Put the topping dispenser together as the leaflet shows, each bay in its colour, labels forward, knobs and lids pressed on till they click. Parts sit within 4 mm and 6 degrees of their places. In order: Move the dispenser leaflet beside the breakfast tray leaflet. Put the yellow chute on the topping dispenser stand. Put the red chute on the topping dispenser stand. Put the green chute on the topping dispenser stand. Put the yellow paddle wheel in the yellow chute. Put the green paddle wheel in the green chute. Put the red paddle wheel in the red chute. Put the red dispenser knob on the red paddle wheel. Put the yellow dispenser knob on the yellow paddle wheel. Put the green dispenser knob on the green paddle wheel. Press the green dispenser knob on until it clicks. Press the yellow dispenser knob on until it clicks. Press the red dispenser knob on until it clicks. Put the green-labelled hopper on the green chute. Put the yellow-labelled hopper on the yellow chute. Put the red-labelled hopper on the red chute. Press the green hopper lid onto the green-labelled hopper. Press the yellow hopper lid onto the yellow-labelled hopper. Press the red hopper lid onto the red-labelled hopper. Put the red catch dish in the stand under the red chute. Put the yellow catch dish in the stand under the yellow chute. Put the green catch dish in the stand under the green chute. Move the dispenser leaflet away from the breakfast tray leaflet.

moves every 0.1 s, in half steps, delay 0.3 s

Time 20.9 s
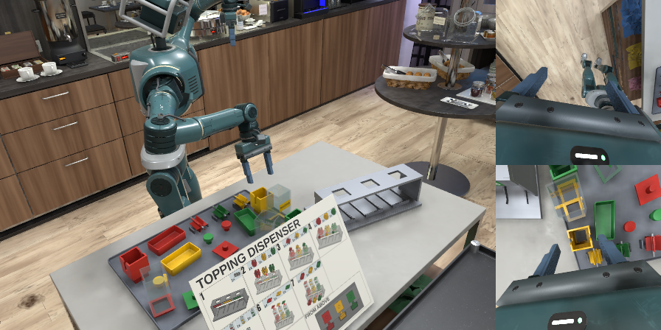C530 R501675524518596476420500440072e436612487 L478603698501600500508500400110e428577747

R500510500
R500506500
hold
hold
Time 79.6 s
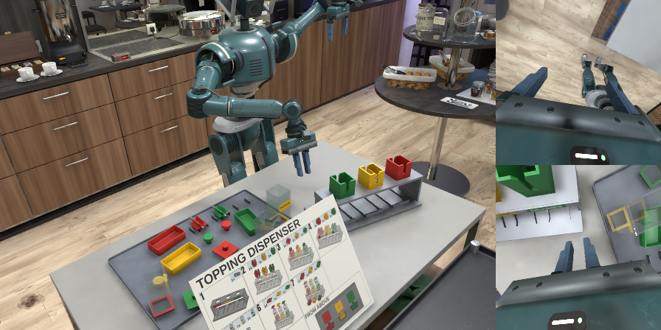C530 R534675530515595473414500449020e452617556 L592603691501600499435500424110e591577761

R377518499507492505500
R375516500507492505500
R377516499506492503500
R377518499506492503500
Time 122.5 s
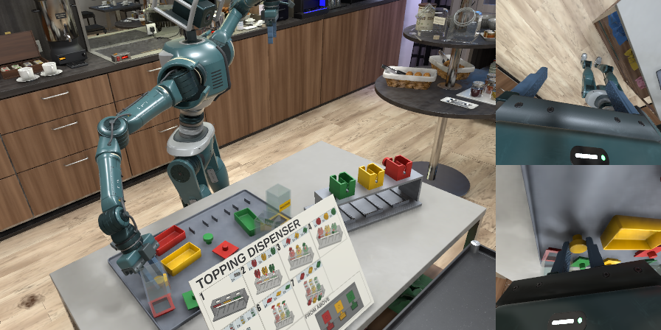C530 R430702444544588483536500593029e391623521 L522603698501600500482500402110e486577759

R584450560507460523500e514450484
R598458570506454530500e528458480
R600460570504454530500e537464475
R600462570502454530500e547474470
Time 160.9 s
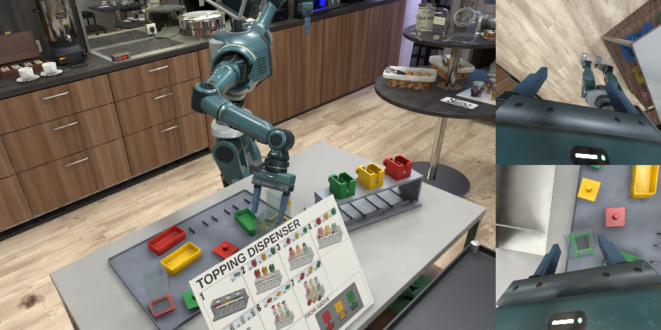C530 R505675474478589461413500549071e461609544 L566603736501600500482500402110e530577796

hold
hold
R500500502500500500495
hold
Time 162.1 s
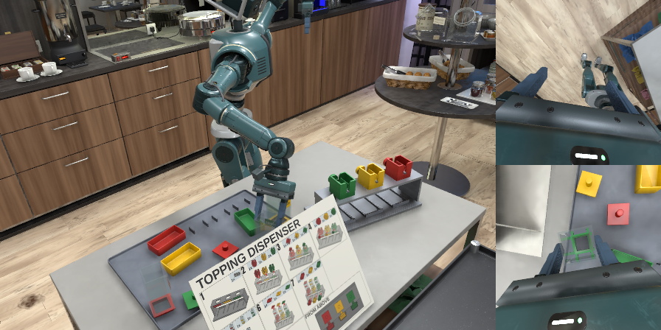C530 R505680474478589461413500549056e463610544 L566603736501600500482500402110e530577796

R500500500500500500495
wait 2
R502478502
R506456503500498500500
R522434511500490500500
R539422519500482500500
R556410527500476500500
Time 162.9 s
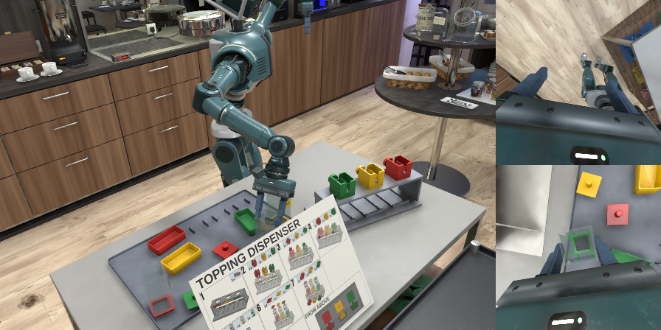C530 R505677474478589461413500549056e463609544 L566603736501600500482500402110e530577796

R565406532500472500500
R567404534500470500500
R569404534500470500500
R571408535500470500500
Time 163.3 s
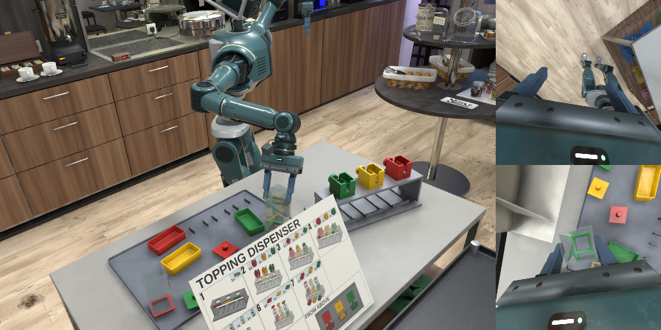C530 R514660479483589458407500537056e460608544 L566603736501600500482500402110e530577796

R578412541500466500500
R586428546500462500500
R597444548500458500500
R603466552500456500500
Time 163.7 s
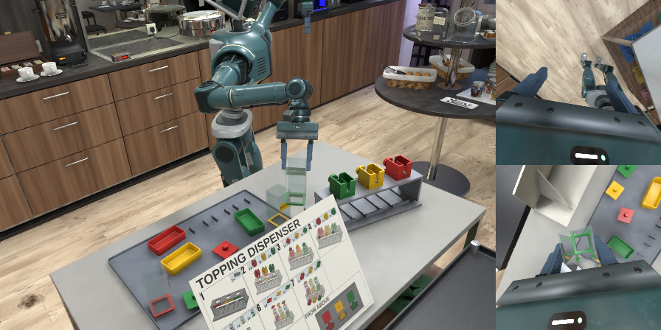C530 R528641487493589455401500515056e465608543 L566603736501600500482500402110e530577796

R603484553500454500500
R593496551500458500500e544494498 Le500500500
R580502544500464500500
R558510531500474498500
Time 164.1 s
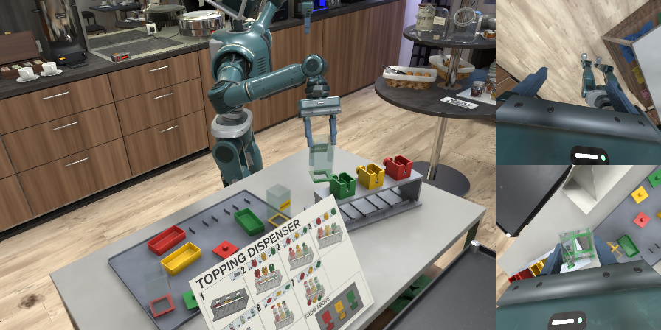C530 R548630497507589455401500484056e476609542 L566603736501600500482500402110e530577796

R539522521500482500500
R519524510
R509518505500496500500
R502512502
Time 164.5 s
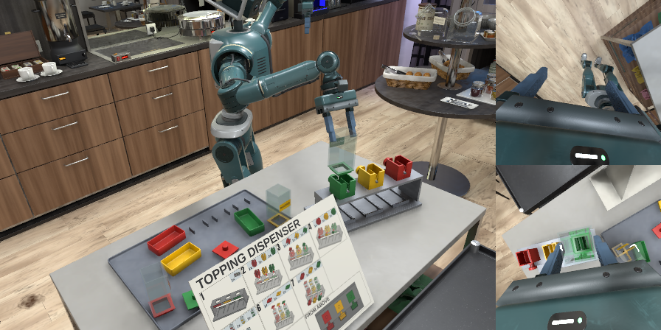C530 R563632505517589458407499462056e483608542 L566603736501600500482500402110e530577796

R498508500
hold
hold
R500500500
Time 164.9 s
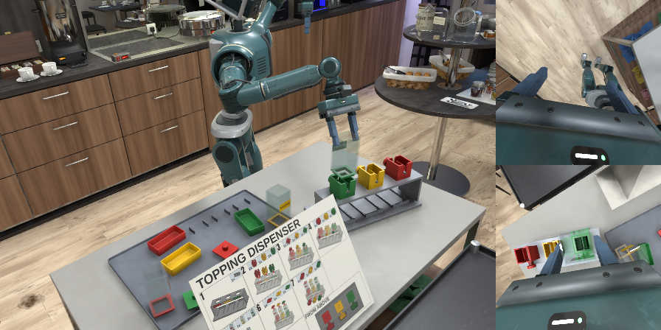C530 R565635507518589458409499459056e484609542 L566603736501600500482500402110e530577796

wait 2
R500504500
R502510500500500498500
R500516502
R500516500
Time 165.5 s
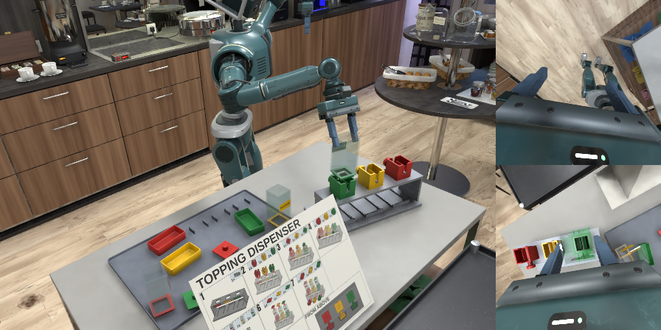C530 R564636506518589458409499459056e484609542 L566603736501600500482500402110e530577796

R500516500
R500514500
hold
hold
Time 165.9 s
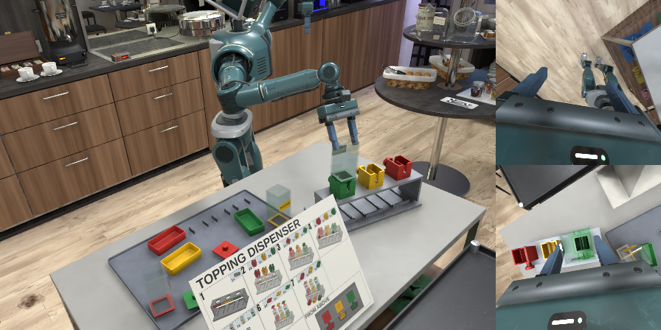C530 R564639506519589458409500459056e483609542 L566603736501600500482500402110e530577796

hold
R500500500500500500512
hold
hold
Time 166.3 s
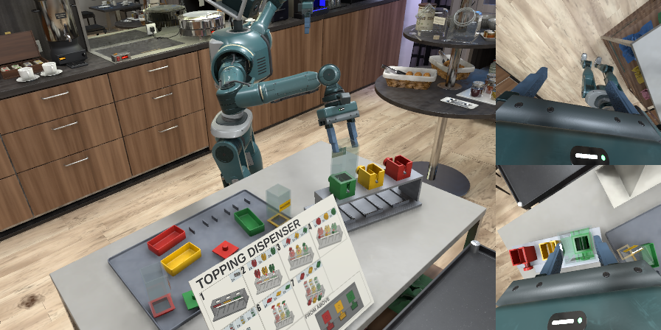C530 R564640506519589458409500459056e482610542 L566603736501600500482500402110e530577796

hold
R500488500
R500466500
R492440501502502500500
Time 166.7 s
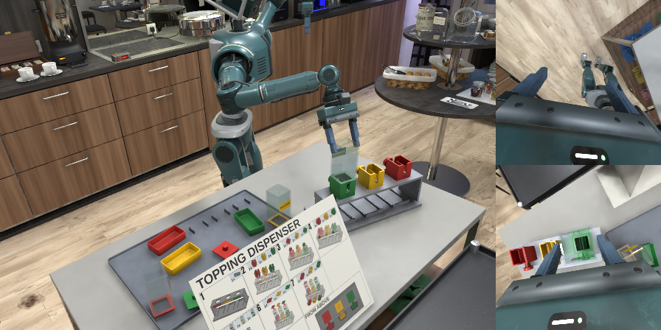C530 R564640506519589458409500459068e482610542 L566603736501600500482500402110e530577796

R474418503502504502500
R448416503506510503500
R418430504508520503500
R396470503510532503503
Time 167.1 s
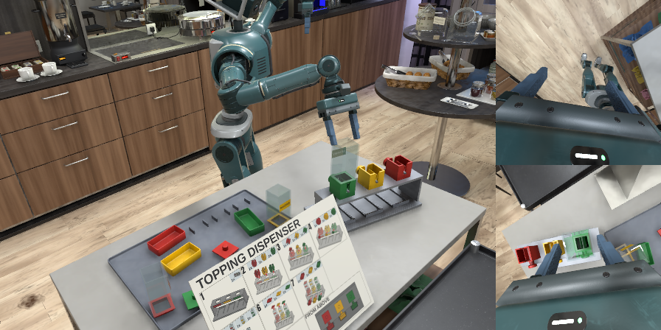C530 R563632507518589459408500460068e483609542 L566603736501600500482500402110e530577796

R386518504510542503500
R392560504510548503500
R406588504510552503500
R422600504510558501500
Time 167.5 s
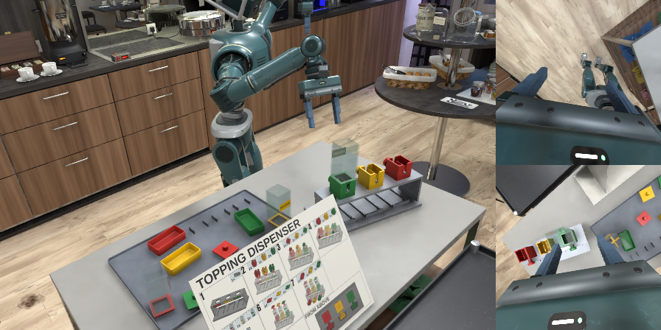C530 R546621507510592462403501476071e478607542 L566603736501600500482500402110e530577796

R434602504508568501500e453504512
R444596505506576499500e473506507
R452586506504578500500e484504504
R460578505504572498500e492500501
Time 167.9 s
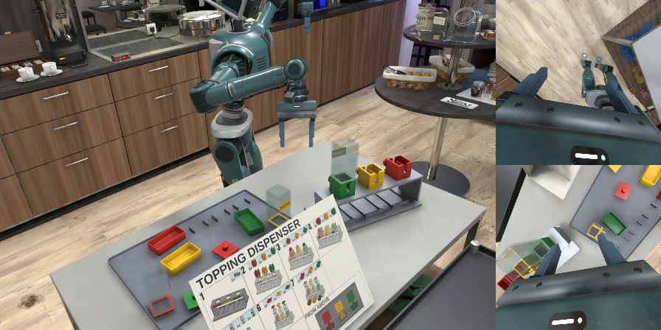C530 R527639508495594467401500516071e461608544 L566603736501600500482500402110e530577796

R468572504502560498500e494500501
R478566503502542498500
R486558502502522500500
R494544501500508500500
